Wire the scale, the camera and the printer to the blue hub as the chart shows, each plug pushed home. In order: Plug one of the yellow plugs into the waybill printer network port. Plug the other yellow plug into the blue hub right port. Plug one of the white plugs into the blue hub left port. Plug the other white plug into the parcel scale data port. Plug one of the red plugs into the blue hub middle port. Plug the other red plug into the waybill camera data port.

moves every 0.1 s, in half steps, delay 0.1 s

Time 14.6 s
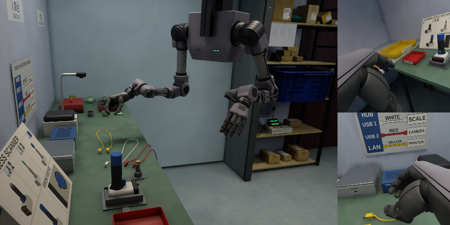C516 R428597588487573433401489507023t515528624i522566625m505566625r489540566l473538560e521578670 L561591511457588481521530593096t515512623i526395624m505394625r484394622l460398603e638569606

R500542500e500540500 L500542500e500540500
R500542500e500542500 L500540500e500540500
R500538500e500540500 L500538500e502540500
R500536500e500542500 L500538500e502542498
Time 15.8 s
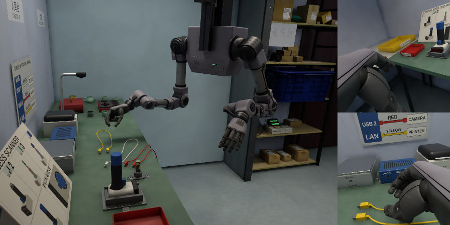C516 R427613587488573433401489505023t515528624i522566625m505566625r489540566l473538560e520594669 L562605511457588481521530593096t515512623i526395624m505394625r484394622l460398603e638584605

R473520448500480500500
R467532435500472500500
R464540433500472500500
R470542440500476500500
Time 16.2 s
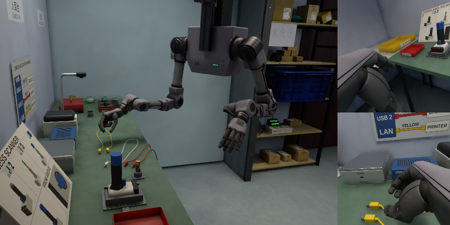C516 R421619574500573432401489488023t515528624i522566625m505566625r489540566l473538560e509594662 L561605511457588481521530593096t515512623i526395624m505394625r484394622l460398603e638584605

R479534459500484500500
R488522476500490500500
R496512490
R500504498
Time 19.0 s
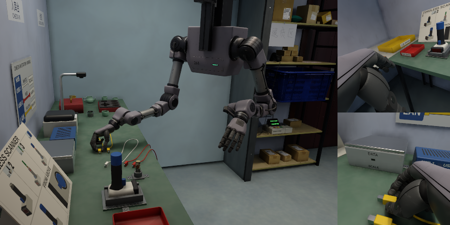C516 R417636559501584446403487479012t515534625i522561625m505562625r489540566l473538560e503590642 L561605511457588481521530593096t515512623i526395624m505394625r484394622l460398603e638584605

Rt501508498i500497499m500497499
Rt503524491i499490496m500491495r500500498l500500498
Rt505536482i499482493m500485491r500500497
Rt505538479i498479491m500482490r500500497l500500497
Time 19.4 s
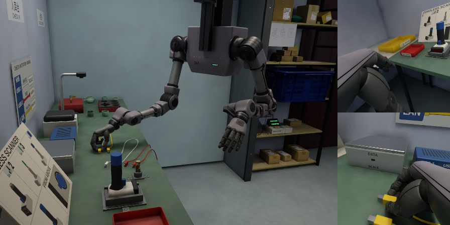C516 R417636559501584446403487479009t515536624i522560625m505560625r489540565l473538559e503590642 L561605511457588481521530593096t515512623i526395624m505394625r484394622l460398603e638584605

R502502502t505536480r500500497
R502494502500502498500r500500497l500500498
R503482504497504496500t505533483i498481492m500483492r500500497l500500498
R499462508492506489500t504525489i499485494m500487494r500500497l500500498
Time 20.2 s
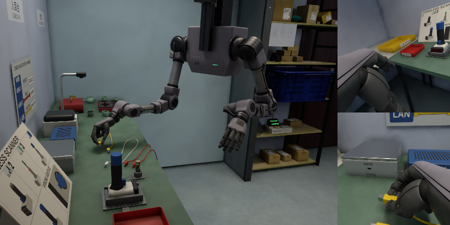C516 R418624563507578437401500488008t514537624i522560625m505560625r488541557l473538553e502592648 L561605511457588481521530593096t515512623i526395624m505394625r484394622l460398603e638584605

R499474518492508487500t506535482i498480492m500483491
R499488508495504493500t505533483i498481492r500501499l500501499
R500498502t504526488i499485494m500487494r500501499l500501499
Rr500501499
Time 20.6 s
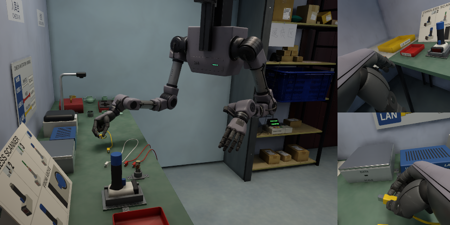C516 R418619566511573432401508493008t514537624i522560625m505560625r488542556l472539552e501592651 L561605511457588481521530593096t515512623i526395624m505394625r484394622l460398603e638584605

Rl500501499
hold
R499498506499502496500
R500498514498506488500
R500496524495512481500
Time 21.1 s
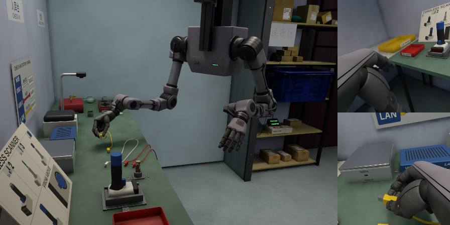C516 R418619567512572432401510494008t514537624i522560625m505560625r488543555l472540550e501592653 L561605511457588481521530593096t515512623i526395624m505394625r484394622l460398603e638584605

R497494533494516475500
R498494537493518471500
R498494539493518469500
R500496536493518469500
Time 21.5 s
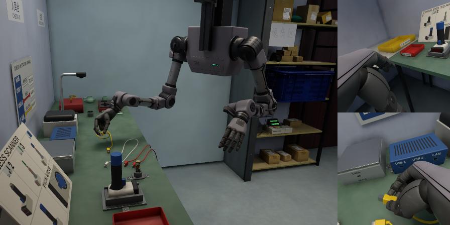C516 R418617574517566427405530505008t514537624i522560625m505560625r488543555l472540550e497591660 L561605511457588481521530593096t515512623i526395624m505394625r484394622l460398603e638584605

R500496536491518469500
R500496536491518469500
R500498538493518469500
R500498538493518469500t505528487
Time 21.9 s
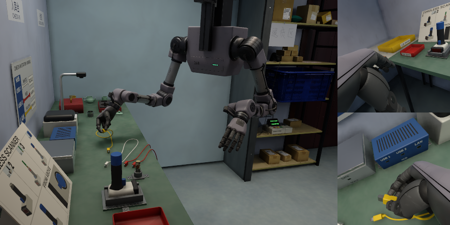C516 R418616582520556420416552515008t514537624i522560625m505560625r488543555l472540550e492590670 L561605511457588481521530593096t515512623i526395624m505394625r484394622l460398603e638584605

R500500538493518471500t505526488
R500502536493518471500
R500504536493518469500m500488494
R500504536493518469500
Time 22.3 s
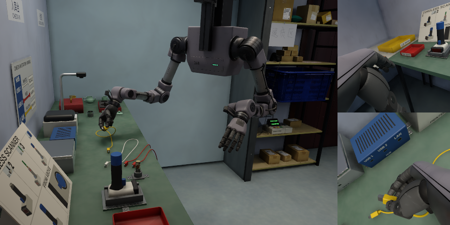C516 R418616590520547414433570523008t515537624i522560625m505560625r488543555l472540550e487586682 L562605511457588481521530593096t515512623i526395624m505394625r484394622l460398603e638584605

R500504538493518469500
R500506536491518469500
R500508538491518469500t504528488i499484494m500487494
R500508538493516471500t504527488i499485494m500488494
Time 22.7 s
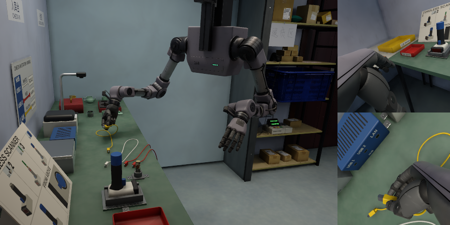C516 R418617598517537409455585526008t515537624i522560625m505560625r488543555l472540550e482580694 L561605511457588481521530593096t515512623i526395624m505394625r484394622l460398603e638584605

R500508538493516471500t504526488
R500512538493518469500
R502512538493520469500t504528488i499484494m500487494
R502510536491518471500t504527488i499485494m500488494
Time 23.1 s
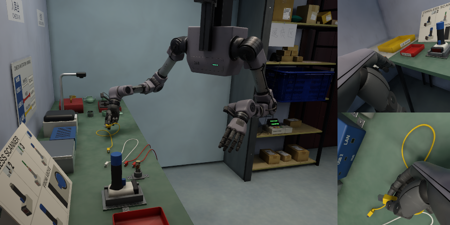C516 R418619606512528405479594525008t515537624i522560625m505560625r488543555l472540550e478571704 L561605511457588481521530593096t515512623i526395624m505394625r484394622l460398603e638584605

R502512536491518471500t503526488
R502512534493516471500
R501510530494514475500
R502508522495510483500
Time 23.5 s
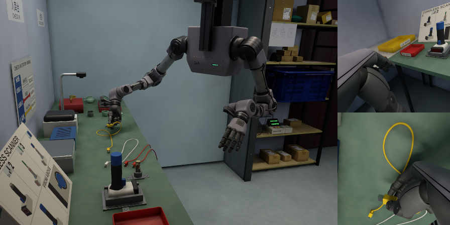C516 R419621613504520402503598520008t514537624i522560625m505560625r488543555l472540550e474564711 L561605511457588481521530593096t515512623i526395624m505394625r484394622l460398603e638584605

R502506514498506488500
R501502506
hold
hold
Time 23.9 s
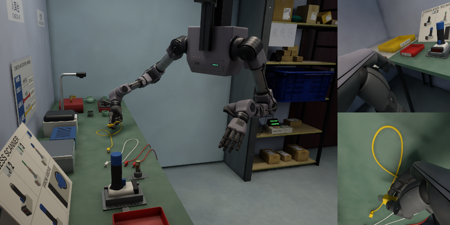C516 R419622616501518402511598518008t514536624i522560625m505560625r488543555l472540550e474562713 L561605511457588481521530593096t515512623i526395624m505394625r484394622l460398603e638584605

B501500499
B508498490
B522495473
B536491456
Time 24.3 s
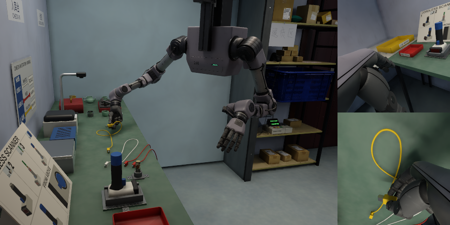C516 R416622619497519402512598518008t514536624i522560625m505560625r488543555l472540550e473562713 L555606509457588483525530592096t515512623i526395624m505394625r484394622l460398603e634584600

B546488444
B550487439
B549487440
B541490449
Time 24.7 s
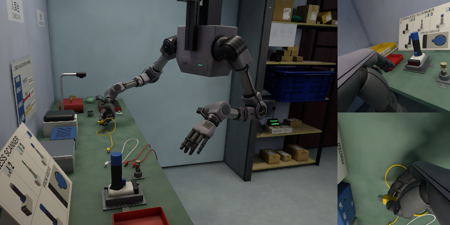C516 R397622634480519404515598516008t514536624i522560625m505560625r488543555l472540550e471562717 L514605501454588490540530586096t515512623i526395624m505394625r484394622l460398603e609584578

B529493464
B513497484
hold
hold
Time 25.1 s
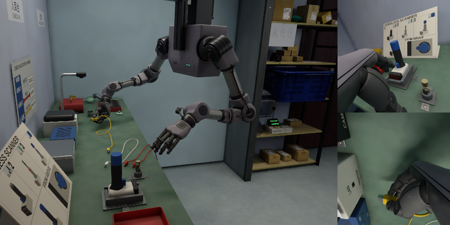C516 R390622641474519405516598515008t514536624i522560625m505560625r488543555l472540550e470562719 L498605500454588494546530584096t515512623i526395624m505394625r484394622l460398603e598584570

hold
hold
hold
hold
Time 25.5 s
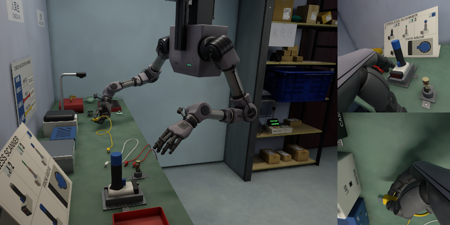C516 R391622641474519405516598515008t514536624i522560625m505560625r488543555l472540550e470562719 L499605500454588494546530584096t515512623i526395624m505394625r484394622l460398603e599584571

R494506499
R485512496
R474520492
R470524493500502500500
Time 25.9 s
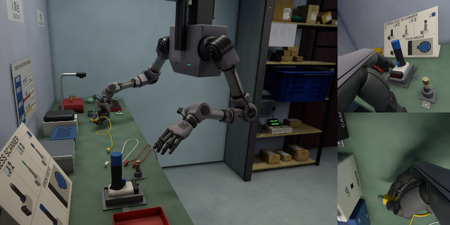C516 R388624640474518405516598515008t514536624i522560625m505560625r488543555l472540550e469566714 L499605500454588494546530584096t515512623i526395624m505394625r484394622l460398603e599584571

R477520494
R487512496t504526489m500488495
R494508499
hold
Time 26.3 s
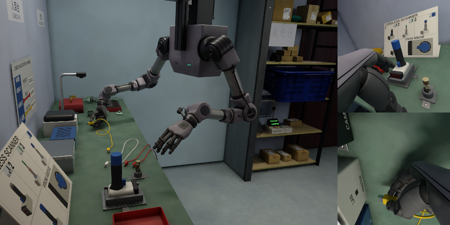C516 R384628639474518405516598514008t514537624i522560625m505560625r488543555l472540550e468570709 L499605500454588494546530584096t515512623i526395624m505394625r484394622l460398603e599584571

hold
hold
R489502496498500500500
R474504492496498503500
R462506488496498503500
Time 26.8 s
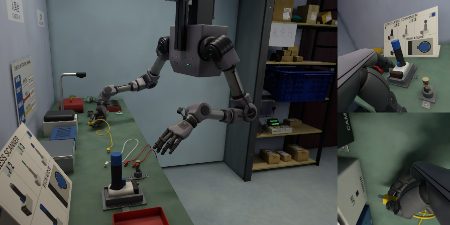C516 R383628639474517405516598514008t514536624i522560625m505560625r488543555l472540550e467571707 L499605501454588494546530584096t515512623i526395624m505394625r484394622l460398603e599584571

R455508487496498503500
R462506488496498503500
R472502490
R481502495t505526489i499485494
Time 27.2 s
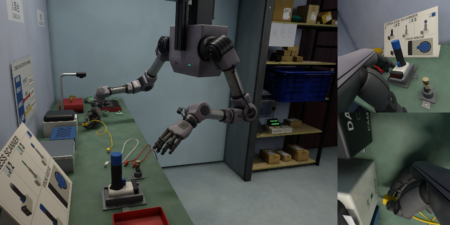C516 R374629636475514404513599511008t514536624i522560625m505560625r488543555l472540550e461574698 L499605500454588493546530584096t515512623i526395624m505394625r484394622l460398603e599584571

R487500496
R489500496
R491498497t504526489
R489496496t504528487i499484493m500488494
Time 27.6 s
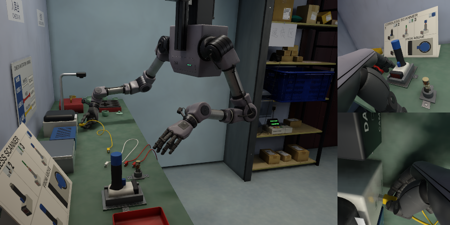C516 R372629635475514404513598511008t515536624i522559625m505559625r488543555l472540550e459574696 L499605501454588494546530584096t515512623i526395624m505394625r484394622l460398603e599584571

R485496492t505532485i499482492m500486493
R484496490t506535482i498480491m500484491
Rt507536481m500483491
hold
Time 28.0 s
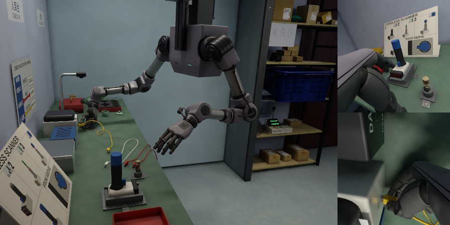C516 R370629635475515404514598511008t514537624i522559625m505559625r488543555l472540550e458574694 L500606501454588494546530584096t515512623i526395624m505394625r484394622l460398603e599584571

hold
R489494494502500502500
R487492492507500503500
R484492490
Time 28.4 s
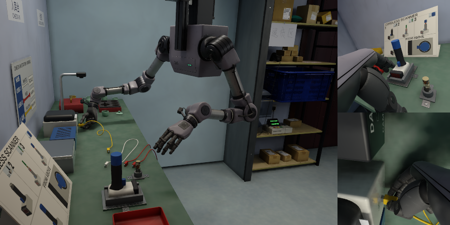C516 R370629635476516404514598513008t513537624i522559625m505560625r488543555l472540550e458574694 L500606501454588494546530584096t515512623i526395624m505394625r484394622l460398603e599584571

R482490487505502503500
R477490486500502502500
R473488484496500503500
R468486481496500503500
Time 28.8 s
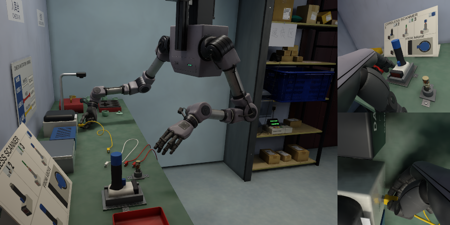C516 R369629634476518405514598515007t512538623i522560625m505561625r488543555l472540550e457575692 L500606501454588494546530584096t515512623i526395624m505394625r484394622l460398603e599584571

R468484481t508536481i498481492
R477488484
hold
hold
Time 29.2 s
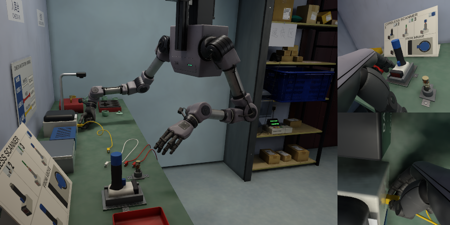C516 R368629634476518405514598515007t510540622i522561625m505563626r488543555l472540550e455575691 L500606501454588494546530584096t515512623i526395624m505394625r484394622l460398603e599584571

hold
R486492488501502504500
R493496493505500505500
R500498498
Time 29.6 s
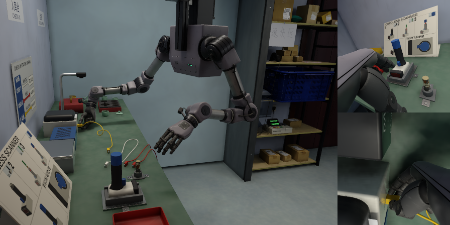C516 R368629634475519405514598516007t510540622i522561625m505563626r488543555l472540550e456575691 L500606501454588494546530584096t515512623i526395624m505394625r484394622l460398603e599584571

R504502501
R504502501500502502500
Rt508531484i498481493m500481491
Rt506524489i499485494m500485493
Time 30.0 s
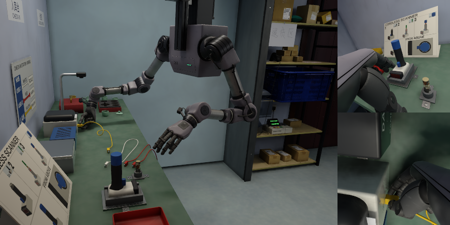C516 R368629634475520405512598517007t511539623i522561625m505562626r488543555l472540550e457575693 L499605500454588494546530584096t515512623i526395624m505394625r484394622l460398603e599584571

Rt506528486i499483493m500484492
Rt505523490i499486495m500487494
R498502500t502508498i500495499m500495499
R496502499t501500500i500501500m500501500
R496500499508498499500t501500500
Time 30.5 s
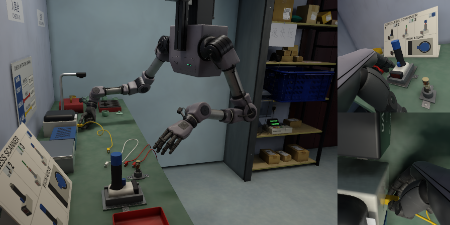C516 R368629634475520405512598517010t511537623i522562626m505563626r488543555l472540550e457575692 L499605501454588494546530584096t515512623i526395624m505394625r484394622l460398603e599584571

R496498499514500500500i500501500
R498498502518500501500t501500499i500501500m500501499
R501498508520500499500t500498499i500503500m500503500
R505496517t500498499i500503500m500504500
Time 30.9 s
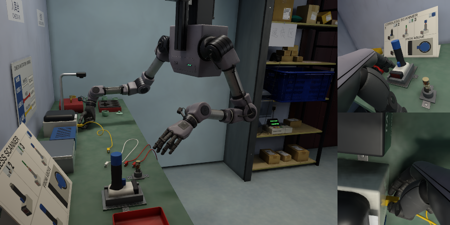C516 R368629635475533409513594531016t511535623i522564626m505566626r488543555l472540550e457576690 L499605500454588494546530584096t515512623i526395624m505394625r484394622l460398603e599584571

R509494527504500499500m500502500
R519488531t501497501i500500499m500499500r500499503l500499502
R529482530t503496501i500499500m500497500r500499505l501498505
R538472524r500499506l501498506
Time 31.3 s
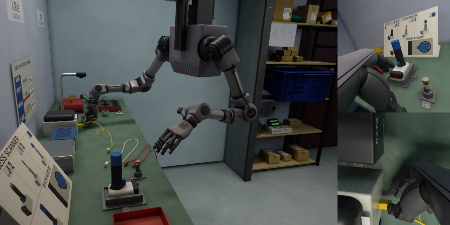C516 R372627641475534409513594532019t512532623i522565625m505566626r488542558l472539553e460573699 L499605500454588494546530584096t515512623i526395624m505394625r484394622l460398603e599584570

R544462521t502498501r500499506l500498505
R544454519r500499505l500499504
R541452515r500499504
R530462509t501500500
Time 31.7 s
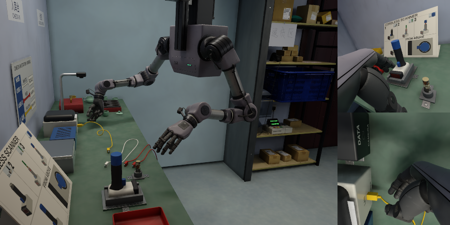C516 R381618645475534409513594532020t514530624i522565626m505564626r489541565l473537559e464562716 L499605500454588494546530584096t515512623i526395624m505394625r484394622l460398603e599584570

R519476505l500500501
R508488501
hold
R500500500
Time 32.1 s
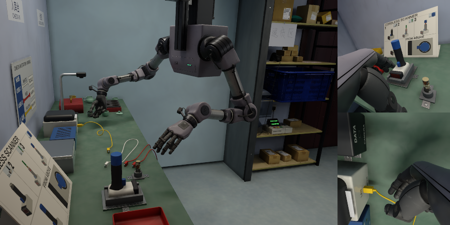C516 R384614646475534409513594531020t515530624i522565626m505564626r489540566l473537560e464556720 L499605500454588494546530584096t515512623i526395624m505394625r484394622l460398603e599584571

hold
R500500500500500502500t500498500i500501500m500501500
R504500497503496506500m500502500
R507500493504492510500
R510498486507486517500
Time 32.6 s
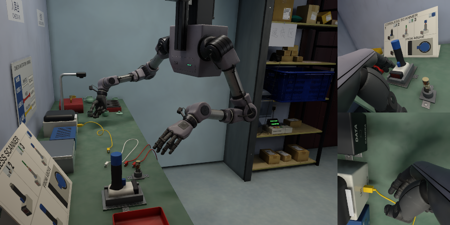C516 R384615645477534409508594533023t515528624i522565626m505566626r489540566l473537560e465557720 L499605500454588494546530584096t515512623i526395624m505394625r484394622l460398603e599584571

R513498482510482525500
R515498479513480526500
R517500479513480526500
R515500479513480528500
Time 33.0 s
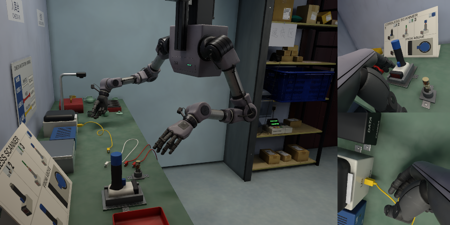C516 R388614641483539409485590541023t515528624i522566626m505566626r489540566l473537560e469562718 L499605500454588494546530584096t515512623i526395624m505394625r484394622l460398603e599584571

R515500479513478528500
R516498477511478529500
R516500477511478529500
R517502479513480526500
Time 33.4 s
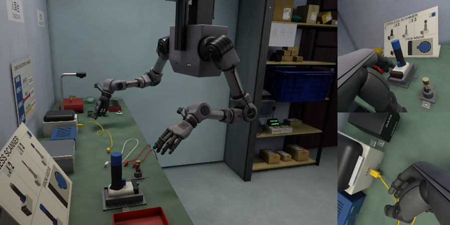C516 R391614636490544411459580544023t515528624i522566626m505566626r489540566l473537560e476569714 L499605500454588494546530584096t515512623i526395624m505394625r484394622l460398603e599584571

R517502479513480526500
R517502479511480527500
R516504477511478529500
R516506477513478528500
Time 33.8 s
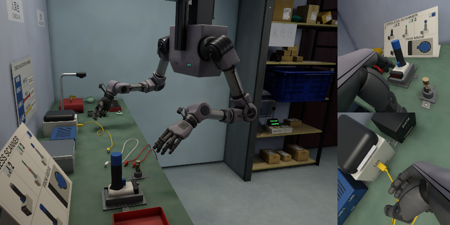C516 R395615632494551414437565543023t515528624i522566626m505566626r489540566l473537560e483576708 L499605500454588494546530584096t515512623i526395624m505394625r484394622l460398603e599584571

R516506477513480526500
R517506479511480527500
R517506479511480527500
R517508479513480528500
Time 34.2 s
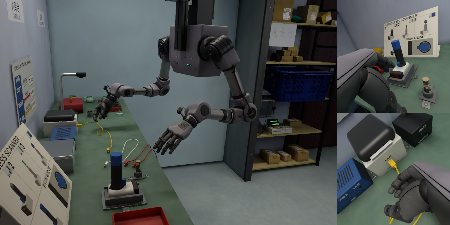C516 R399617627496558418419546537023t515528624i522566626m505566626r489540566l473537560e492582701 L499605501454588494546530584096t515512623i526395624m505394625r484394622l460398603e599584571

R516508477511480529500
R517510479511478527500
R517510479513478526500
R517510479513480526500
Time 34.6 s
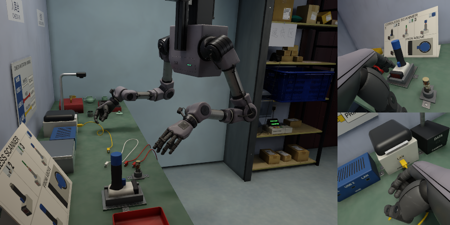C516 R402619622496565424407525525023t515528624i522566626m505566626r489540566l473537560e499586693 L499605501454588494546530584096t515512623i526395624m505394625r484394622l460398603e599584571

R518512477511480529500
R519512479511478529500
R519512479513478526500
R515510481512482524500
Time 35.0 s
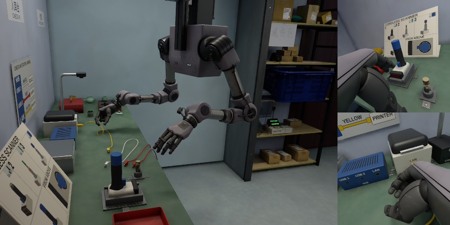C516 R406622618494570429401503511023t515528624i522566626m505566626r489540566l473537560e507588687 L499605500454588494546530584096t515512623i526395624m505394625r484394622l460398603e599584571

R515510481510482523500
R512508486507486517500
R507504493504492510500
hold
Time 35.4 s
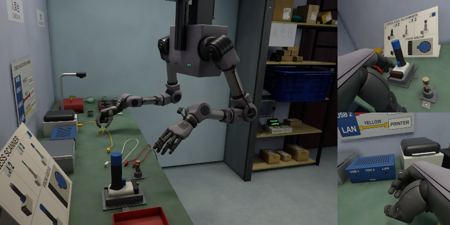C516 R409623615492574433401490501023t515528624i522566626m505566626r489540566l473537560e510589683 L499605500454588494546530584096t515512623i526395624m505394625r484394622l460398603e599584571

R500502500500500502500
hold
hold
B499501501
B500509506
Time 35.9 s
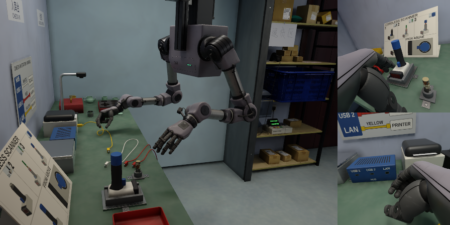C516 R409624615491574433401489501023t515528624i522566626m505566626r489540566l473537560e511589683 L499605500454588494546530584096t515512623i526395624m505394625r484394622l460398603e599584571

R502500500 B500524515
B500539525
B500549532
B499553535
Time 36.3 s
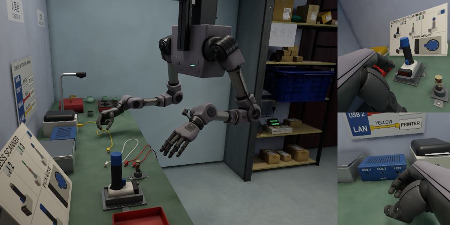C516 R415624598495574433401489495023t515528624i522566626m505566626r489540566l473537560e515589669 L512605489454588491541530586096t515512623i526395624m505394625r484394622l460398603e610584563

B499549532
B500538524
B500523515
hold
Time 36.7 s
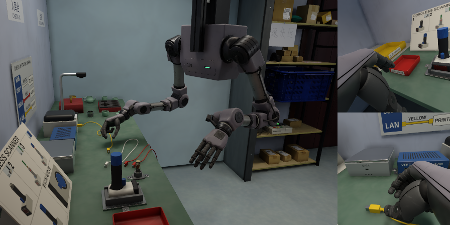C516 R429624571501574432402489487023t515528624i522566626m505566626r489540566l473537560e520589653 L535605470455588487534530589096t515512623i526395624m505394625r484394622l460398603e624584554

hold
hold
hold
hold
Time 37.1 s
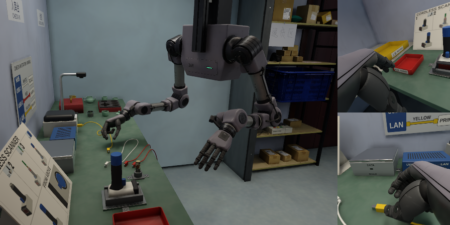C516 R429624571501574432402489486023t515528624i522566626m505566626r489540566l473537560e520589653 L535605471455588487533530589096t515512623i526395624m505394625r484394622l460398603e623584554

hold
hold
R499506492504500501500
R497514484509498503500
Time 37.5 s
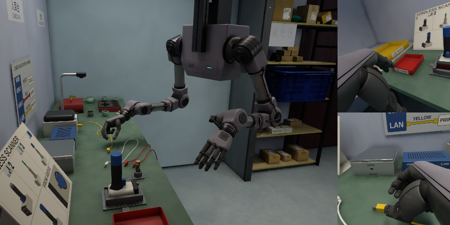C516 R429624570501575433402488486023t515528624i522566626m505566626r489540566l473537560e520590652 L535605471455588487533530589096t515512623i526395624m505394625r484394622l460398603e623584554

R496524474515496504500
R495530470517496503500
R497532470515498504500
R498530476513498504500
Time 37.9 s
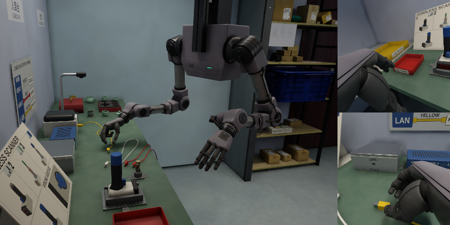C516 R428630565501581441402488483023t515528624i522566626m505566626r489540566l473537560e521592641 L535605471455588487533530589096t515512623i526395624m505394625r484394622l460398603e623584554

R500526486509498503500
R499522492
R499516496502500500500
R502510498
